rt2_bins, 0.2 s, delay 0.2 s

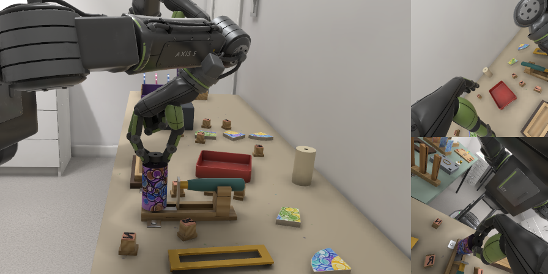R 425 -20 118, 0 0 -100, -98 -18 0, 18, tips 14 31 124, 24 64 125, 6 63 125, -10 43 56, -22 42 51. L 414 253 262, 0 0 -100, -100 0 0, 96, tips 15 12 123, 21 -106 124, 4 -106 125, -13 -107 122, -28 -104 102. Base. Camera 615 -640 358, -16 94 -30, 98 19 6

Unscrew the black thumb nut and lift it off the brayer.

0 129 127 128 129 128 129 246 128 127 128 128 129 128 128 129 129 128 128 128 128 128 128 128 127 128 128 128 128 0 128 128 128 128 128 128 128 128 128 128 128 128 128 128 128 128 128 128
